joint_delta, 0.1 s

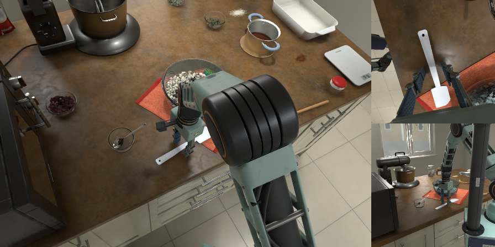R joints -55 38 -20 108 21 38 59, 397 300 23, 0 1 -100, 60 80 0, 50. Torso joints 432. Camera -9 242 818, 53 8 -85, 29 -95 9

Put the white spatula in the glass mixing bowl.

R503507503499503494498500
